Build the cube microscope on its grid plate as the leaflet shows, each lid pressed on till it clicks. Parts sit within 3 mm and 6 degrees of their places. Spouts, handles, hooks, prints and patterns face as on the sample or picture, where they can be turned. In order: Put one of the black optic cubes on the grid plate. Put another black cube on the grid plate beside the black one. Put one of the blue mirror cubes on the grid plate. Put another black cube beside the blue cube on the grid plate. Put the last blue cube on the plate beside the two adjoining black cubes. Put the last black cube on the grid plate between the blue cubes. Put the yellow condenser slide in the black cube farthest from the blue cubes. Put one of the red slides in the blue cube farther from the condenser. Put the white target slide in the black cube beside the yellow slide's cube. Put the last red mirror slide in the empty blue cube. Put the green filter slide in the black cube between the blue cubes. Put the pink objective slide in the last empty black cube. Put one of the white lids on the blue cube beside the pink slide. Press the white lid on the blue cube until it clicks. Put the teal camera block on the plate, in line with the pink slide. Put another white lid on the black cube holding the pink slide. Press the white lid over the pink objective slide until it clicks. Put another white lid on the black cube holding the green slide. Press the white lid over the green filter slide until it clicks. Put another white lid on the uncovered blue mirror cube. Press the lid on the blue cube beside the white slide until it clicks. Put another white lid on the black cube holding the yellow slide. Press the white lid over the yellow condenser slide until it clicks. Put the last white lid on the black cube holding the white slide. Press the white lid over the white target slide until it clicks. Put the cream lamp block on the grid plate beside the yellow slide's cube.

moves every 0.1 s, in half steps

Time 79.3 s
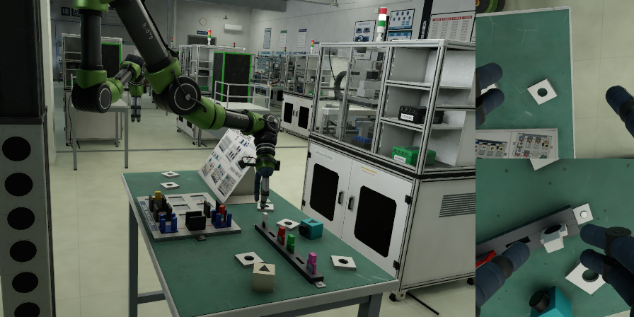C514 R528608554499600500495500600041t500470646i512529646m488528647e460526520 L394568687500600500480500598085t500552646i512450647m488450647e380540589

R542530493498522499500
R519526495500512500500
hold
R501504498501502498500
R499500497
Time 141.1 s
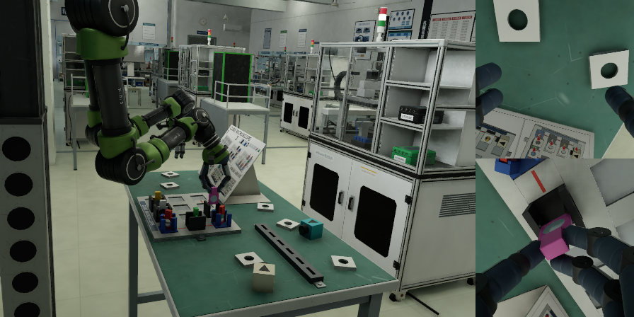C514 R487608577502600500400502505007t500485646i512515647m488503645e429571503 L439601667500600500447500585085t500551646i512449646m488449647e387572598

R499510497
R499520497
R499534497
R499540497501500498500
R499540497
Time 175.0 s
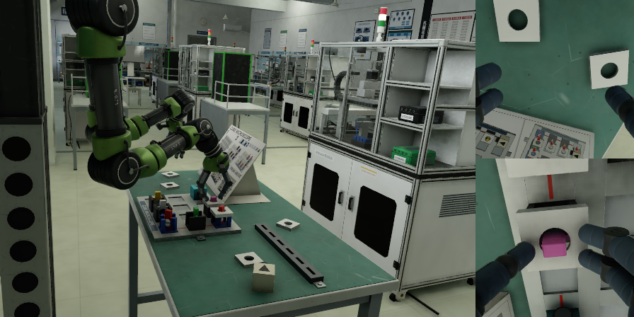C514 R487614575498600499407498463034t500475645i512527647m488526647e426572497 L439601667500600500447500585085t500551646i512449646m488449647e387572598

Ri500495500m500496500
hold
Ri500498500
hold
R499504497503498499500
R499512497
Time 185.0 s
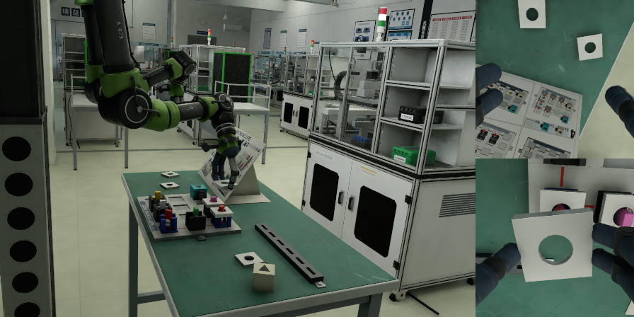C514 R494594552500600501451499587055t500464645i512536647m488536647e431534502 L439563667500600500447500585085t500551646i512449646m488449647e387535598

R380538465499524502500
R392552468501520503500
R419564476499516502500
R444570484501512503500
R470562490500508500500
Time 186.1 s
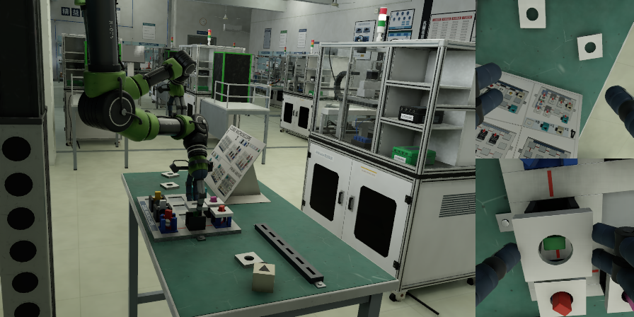C514 R475611547500600501464499593055t500464645i512536647m488536647e423535492 L439563667500600500447500585085t500551646i512449646m488449647e387535598

hold
R499504497501500503500
R499508497
R501516498
R501522498
R499522497
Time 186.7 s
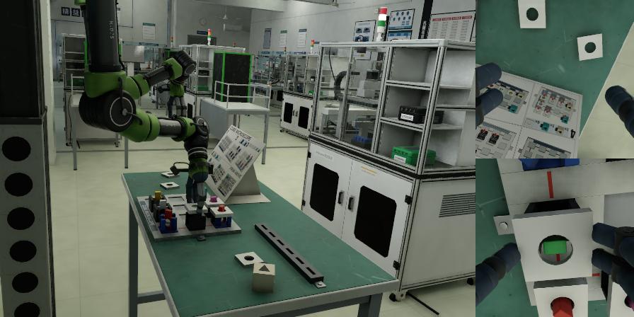C514 R475614547499600502464498593055t500464645i512536647m488536647e424535493 L439563667500600500447500585085t500551646i512449646m488449647e387535598

R499520497
R499518497
R498518499
R498514499
hold
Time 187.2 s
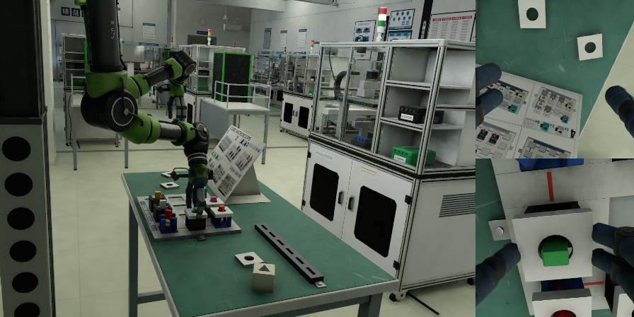C514 R475618547499600501464498593055t500464645i512536647m488536647e424535494 L439563667500600500447500585085t500551646i512449646m488449647e387535598

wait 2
Rt500508499i500494499m500494499
R499498497t500503500i500498500m500498500
Rt500499500i500501500m500501500
Rt500498500i500502500m500502500
R498496499t500497500i500503500m500503500
R498492499t500496500i500504500m500503500
R498482499t500497500i500503500
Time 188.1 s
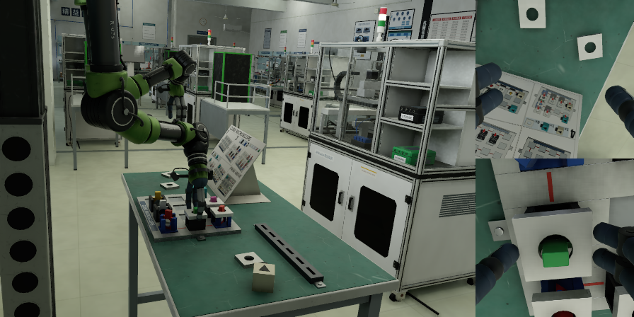C514 R475617547499600502464498593062t500461645i512540647m488540647e424535494 L439563667500600500447500585085t500551646i512449646m488449647e387535598

R498476499t500497500i500501500
R498480499
hold
hold
R499498497
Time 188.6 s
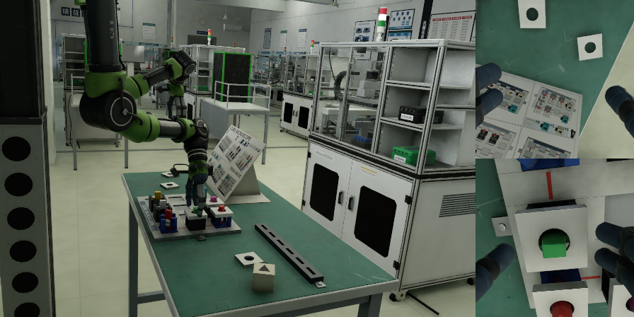C514 R475614547499600502464498593065t500458645i512541647m488541647e424535493 L439563667500600500447500585085t500551646i512449646m488449647e387535598

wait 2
Rt500508500i500494500m500494500
hold
Rt500507500i500494500m500494500
Rt500507500i500494500m500495500
Rt500506500i500495500m500495500
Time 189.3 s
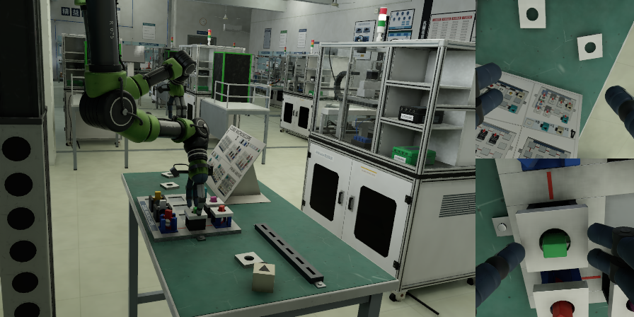C514 R475614547499600502464498593049t500468645i512534647m488534647e424535493 L439563667500600500447500585085t500551646i512449646m488449647e387535598

Rt500506500i500495500m500495500
Rt500506500i500495500m500495500
Rt500505500i500495500m500495500
Rt500504500i500495500m500495500
Ri500495500m500495500
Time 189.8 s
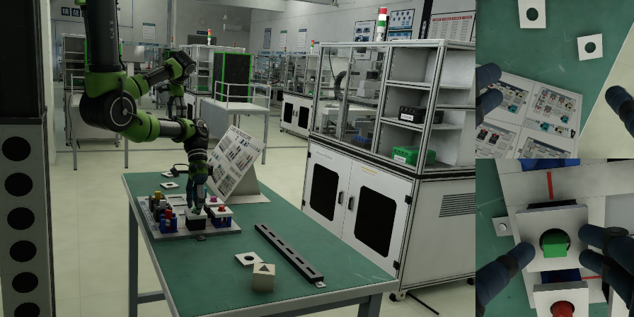C514 R475614547499600502464498593034t500475645i512527647m488527647e424535493 L439563667500600500447500585085t500551646i512449646m488449647e387535598

Ri500496500m500496500
Ri500497500m500497500
hold
hold
R498508499501500498500
R498516499
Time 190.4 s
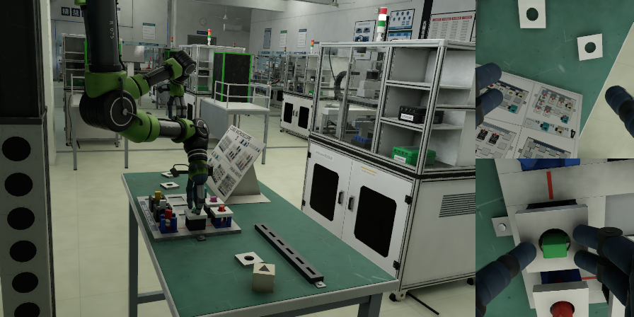C514 R475615547499600502464498593030t500476645i512523647m488523647e424535493 L439563667500600500447500585085t500551646i512449646m488449647e387535598

R498522499
R498528499
R499532497
R499536497
R499536497
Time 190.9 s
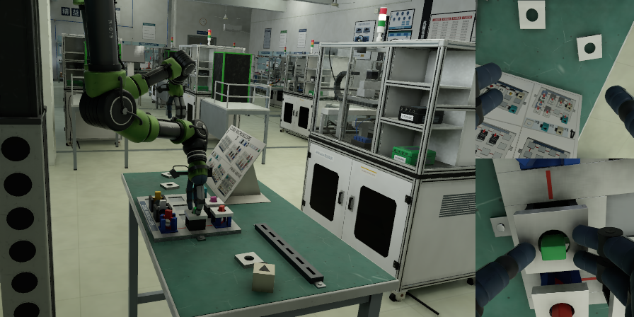C514 R475615548500600501464499593030t500475644i512522646m488522646e424535494 L438563667500600500447500585085t500551646i512449646m488449647e387534598

R499534497502498501500
R500522496
R500508496
R500490496
R499474497
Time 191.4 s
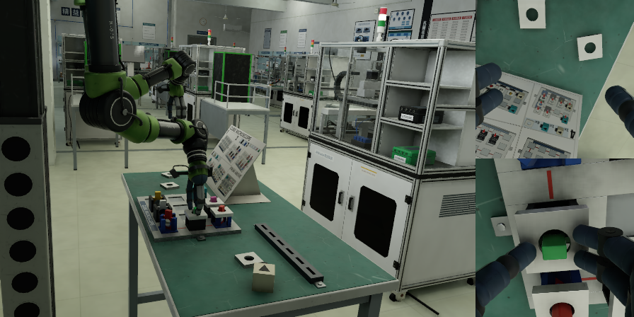C514 R475615547500600501463499593030t500476645i512523647m488523646e424535493 L439564667500600500447500585085t500551646i512449646m488449647e387535598

R499472497
hold
hold
R496494499
hold
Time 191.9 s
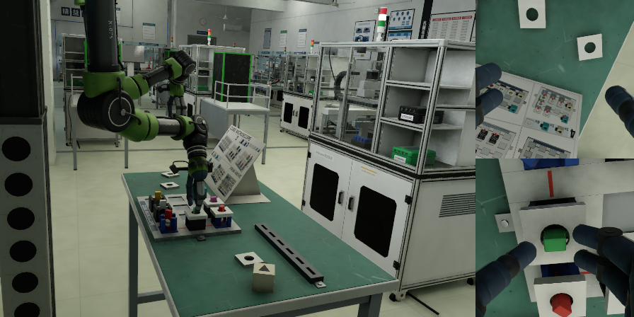C514 R475612547500600502463498593030t500476645i512523647m488523647e423535492 L439563667500600500447500585085t500551646i512449646m488449647e387535598

hold
R508488490t500491500i500508500m500508500
R519476480t500483500i500517500m500517500
R537476457t500476500i500524500m500524500
R553482437500498500500t500480500i500521500m500521500
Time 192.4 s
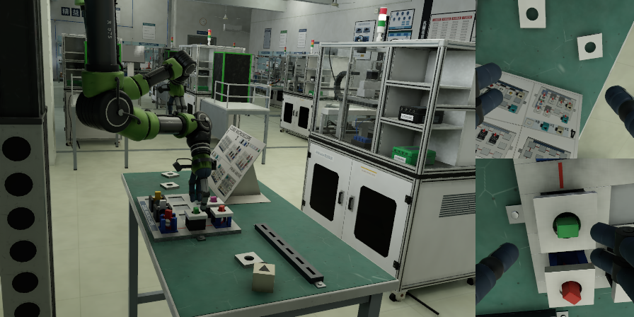C514 R479609543500600502463498593067t500457646i512541647m488541647e422535491 L439563667500600500447500585085t500551646i512449646m488449647e387535598

R571492419
R582496408500496500500
R589498402498496499500
R592500399498494499500
R593502397
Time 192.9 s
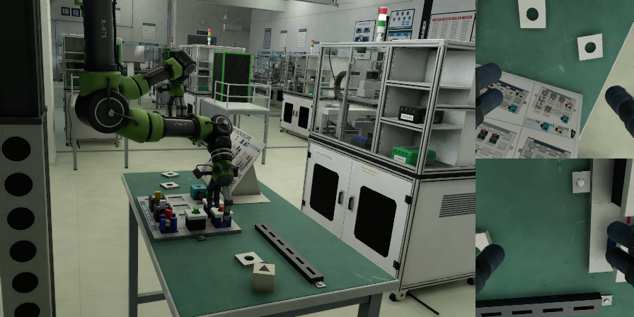C514 R496608525499600502460497592084t500449646i512550647m488550647e421535490 L439563667500600500447500585085t500551646i512449646m488449647e387535598

R593508397499494497500
R590520400
R584532404499496497500
R571548419
R556562436498496499500
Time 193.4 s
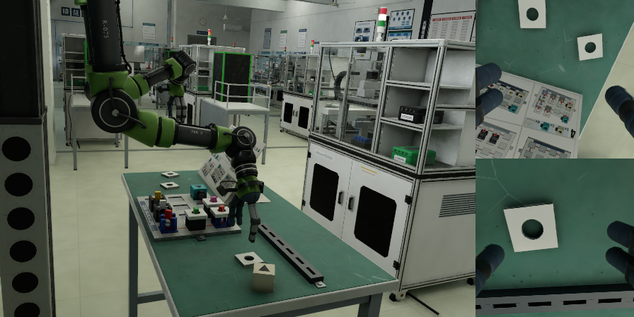C514 R513614507499600502458498591084t500449646i512550647m488550647e427535492 L439563667500600500447500585085t500551646i512449646m488449647e387535598

R536564458
R518560477
R506540490
hold
hold
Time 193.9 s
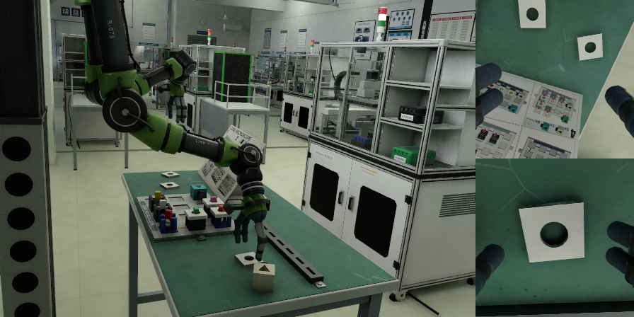C514 R516623503499600501457498590084t500449646i512550647m488550647e433534494 L439563667500600500447500585085t500551646i512449646m488449647e387535598

hold
hold
R500512500t500504500i500497500m500496500
R500524500t500505500i500496500
R500532500501498498500m500496500
R498534499t500505500i500496500m500495500
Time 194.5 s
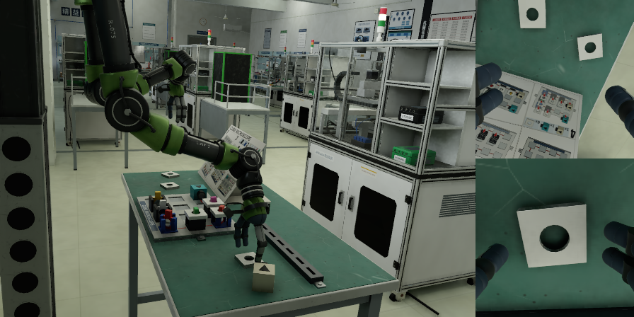C514 R517626503499600501457498590077t500453646i512547647m488547647e434534494 L439563667500600500447500585085t500551646i512449646m488449647e387535598

R498530499t500505500i500496500m500495500
R498522499t500505500i500496500m500495500
R500514500t500505500i500495500m500495500
R498506499t500505500i500495500m500495500
Rt500505500i500495500m500495500
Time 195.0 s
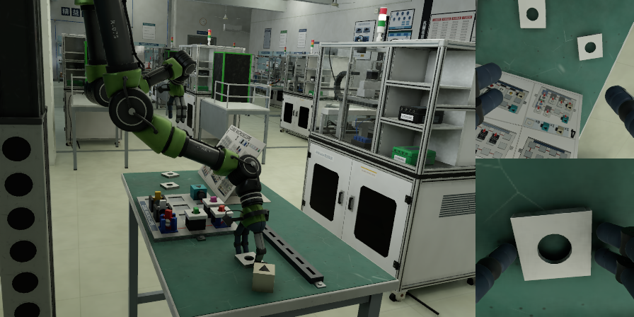C514 R517631503500600502456498590063t500460646i512541647m488540647e436534495 L439563667500600500447500585085t500551646i512449646m488449647e387535598

Rt500505500i500495500m500495500
Rt500505500i500495500m500495500
Rt500501500i500495500m500499500
Rt500501500i500499500
R498496499t500505499i500497499m500496499
R498480499t500509498i500494499m500493499
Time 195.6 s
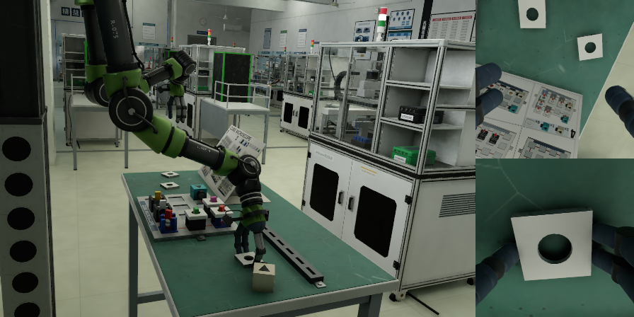C514 R517631503500600502456498590056t500463646i512537647m488536647e436534495 L439563667500600500447500585085t500551646i512449646m488449647e387535598

R496460500500502500500t500511498i500492499m500492499
R486434507m500492499
R473416515i500492499m500491499
R449410529500502500500
R428412540
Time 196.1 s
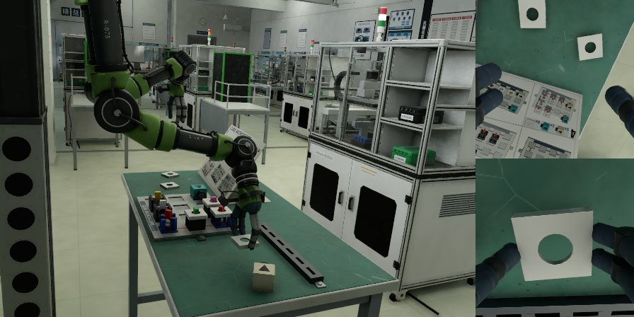C514 R512617506500600501457499590055t500464645i512537647m488536647e428535493 L439563667500600500447500585085t500551646i512449646m488449647e387535598

R408424552500504500500
R396438560500504500500
R388454565500504500500
R383466565499504502500
R381478566501504503500
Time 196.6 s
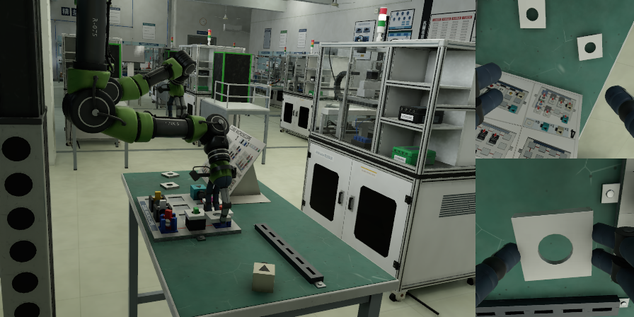C514 R491606518501600501460500591055t500464645i512536647m488536647e415534486 L439563667500600500447500585085t500551646i512449646m488449647e387535598

R380486568501504503500
R380492568502504501500
R380496568502504501500
R383500567
R389504563501504503500
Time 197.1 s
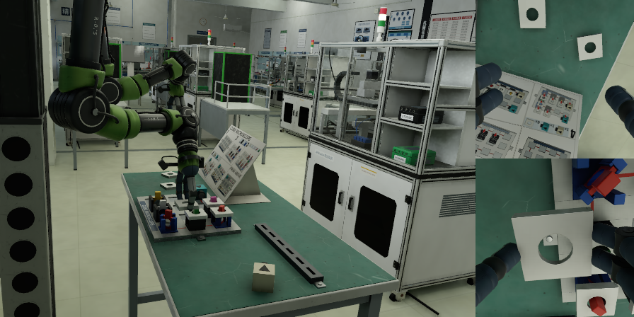C514 R467604532501600501462499592055t500464645i512536647m488536647e413533477 L439563667500600500447500585085t500551646i512449646m488449647e387535598

R405514555
R423526542
R450536527
R473538515
R488528504
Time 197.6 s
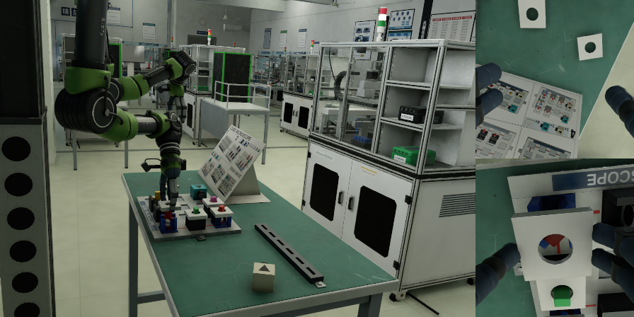C514 R455610539500600501463499593055t500464645i512536647m488536647e416534477 L439563667500600500447500585085t500551646i512449646m488449647e387535598

hold
hold
hold
hold
R500506500
R500514500
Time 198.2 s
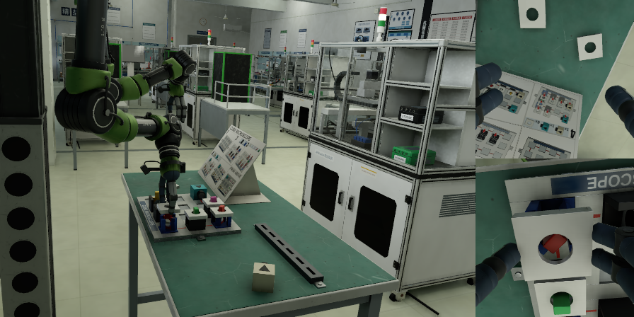C514 R455611539500600501463499593055t500464645i512536647m488536647e417534477 L439563667500600500447500585085t500551646i512449646m488449647e387535598

R500520500
R498524499
R498522499
R498518499
R498516499
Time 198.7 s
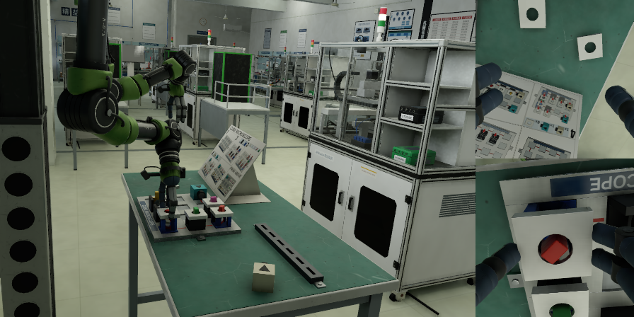C514 R455616539500600501463499593055t500464645i512536647m488536647e417534479 L439563667500600500447500585085t500551646i512449646m488449647e387535598

R498516499
R498512499
hold
hold
hold
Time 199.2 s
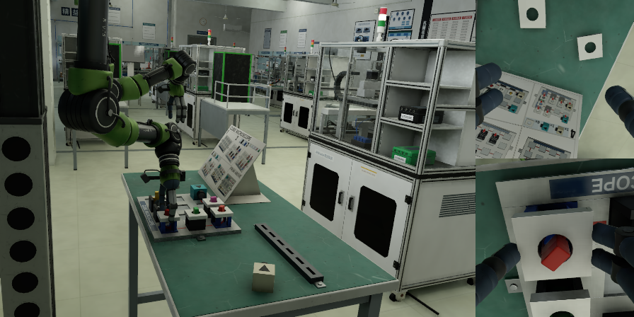C514 R455618539500600501463499593055t500464645i512536647m488536647e417534479 L439563667500600500447500585085t500551646i512449646m488449647e387535598

Rm500492499
R499500497t500505500i500496500m500496500
R499498497t500499500i500501500m500501500
Rt500498500i500502500m500502500
Rt500497500i500503500m500503500
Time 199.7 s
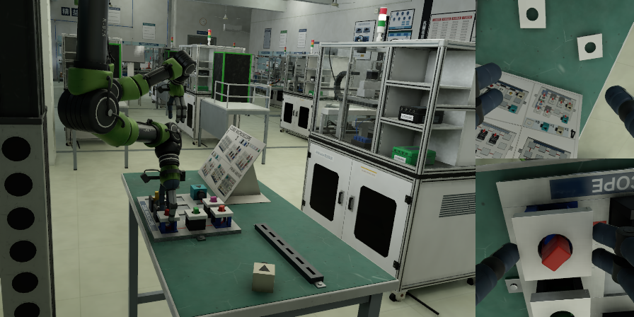C514 R455618539500600501463498593058t500462645i512538647m488538647e417534479 L439563667500600500447500585085t500551646i512449646m488449647e387535598

R498496499t500497500i500504500m500504500
R498492499500502500500t500497500m500503500
R498482499t500497500i500501500
R497476501
R497480501
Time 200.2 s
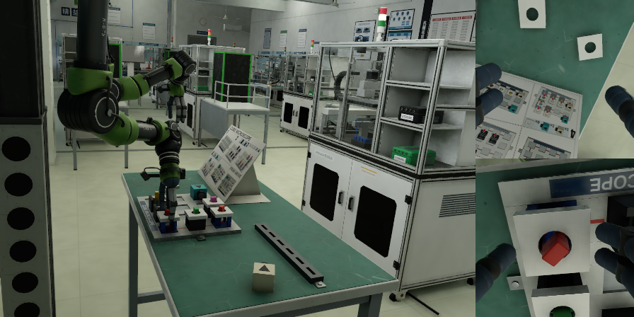C514 R455616539499600501464499593065t500459645i512541647m488541647e417534479 L439563667500600500447500585085t500551646i512449646m488449647e387535598

hold
hold
hold
hold
Rt500508500i500494500m500494500
R499498497
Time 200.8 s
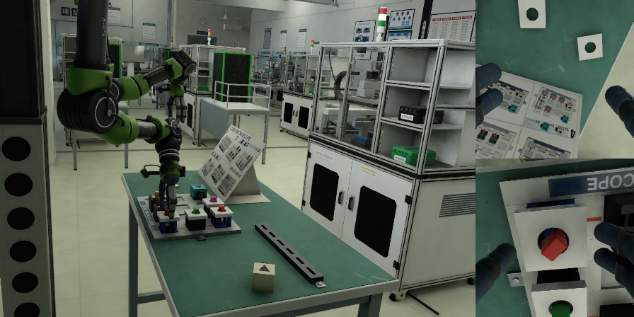C514 R455614540499600501464499593060t500462645i512538647m488539647e417534479 L439563667500600500447500585085t500551646i512449646m488449647e387535598

Rt500507500i500494500m500494500
Rt500507500i500494500m500494500
Rt500506500i500494500m500495500
Rt500506500i500495500m500495500
Rt500506500i500495500m500495500
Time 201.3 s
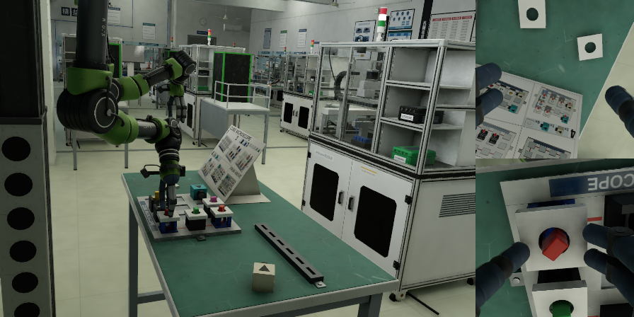C514 R455614539499600501464499593042t500471645i512530647m488531647e417534478 L439563667500600500447500585085t500551646i512449646m488449647e387535598

Rt500506500i500495500m500495500
Rt500504500i500495500m500495500
Ri500495500m500495500
Rm500496500
Rm500497500
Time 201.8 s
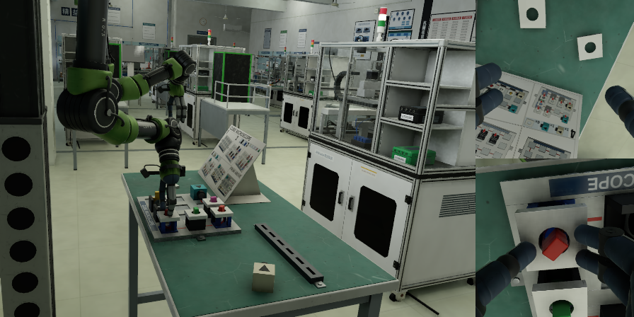C514 R455614539499600501464499593030t500476645i512524647m488524647e417534478 L439563667500600500447500585085t500551646i512449646m488449647e387535598

hold
hold
R500508500
R500518500
R498524499
R499526497
